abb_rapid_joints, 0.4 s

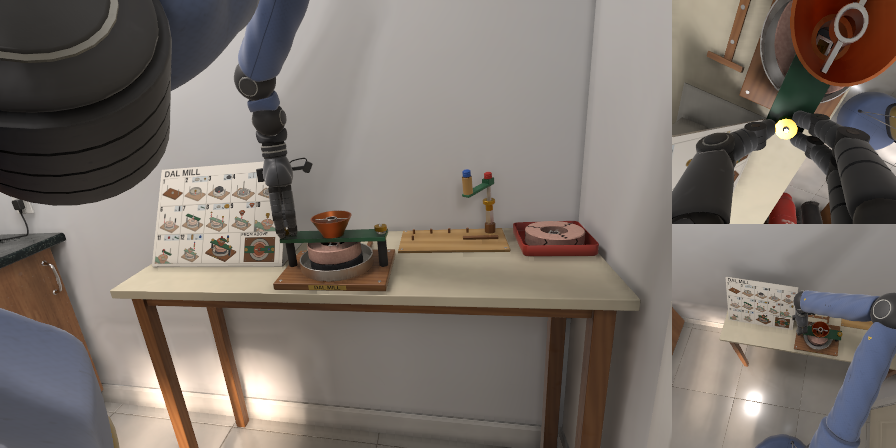R joints -32 134 -2 109 -39 22 -24, 643 -604 125, 0 1 -100, -91 40 1, 19, tips 0 -21 177, 15 21 179, -15 19 179. Torso joints 675. Base. Camera -239 -252 428, 83 -46 -32, -52 -85 -12
MoveAbsJ [-32.2,134.2,-1.9,109.0,-39.4,22.3,-23.9], vmax, fine, tool0;
g_MoveTo 18.7;
Set_thumb [0.0,-21.3,177.5];
Set_index [15.2,20.6,179.3];
Set_middle [-15.2,19.3,178.6];
Set_torso [675.5];
Set_base [0.0,0.0,0.0];

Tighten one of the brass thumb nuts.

MoveAbsJ [-32.6,130.4,2.1,108.4,-44.8,21.0,-5.9], vmax, fine, tool0;
g_MoveTo 0.7;
Set_thumb [0.0,5.0,162.4];
Set_index [15.2,-1.6,168.3];
Set_middle [-15.2,-0.3,168.5];
Set_torso [676.4];
